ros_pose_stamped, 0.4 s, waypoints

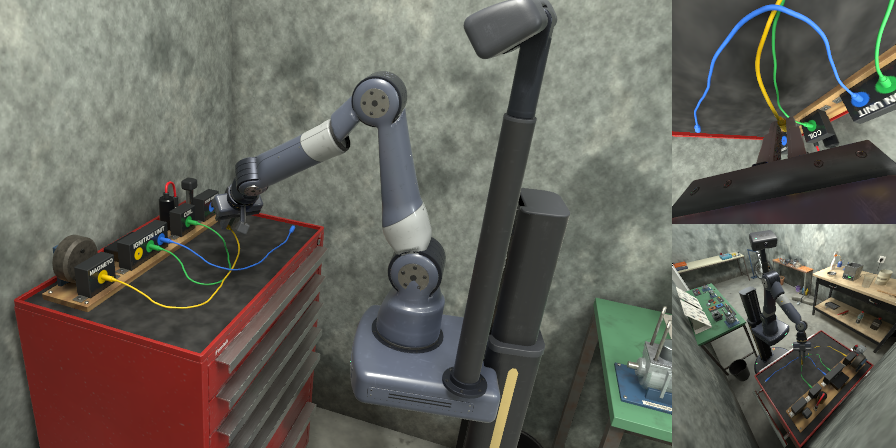R 537 -155 100, 41 -49 -77, 76 65 -1, 11. Base. Camera 118 1097 695, 10 -91 -41, -99 -15 8
pose: {position: {x: 0.5369, y: -0.1552, z: 0.0998}, orientation: {x: 0.393, y: 0.855, z: -0.144, w: 0.305}}
gripper: {position: 0.0106}
base: {forward: 0.0000, left: 0.0000, turn_left: 0.000}

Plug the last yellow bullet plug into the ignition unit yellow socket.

pose: {position: {x: 0.5724, y: -0.0711, z: 0.1004}, orientation: {x: 0.257, y: 0.906, z: -0.093, w: 0.323}}
gripper: {position: 0.0002}
base: {forward: 0.0002, left: 0.0000, turn_left: 0.000}
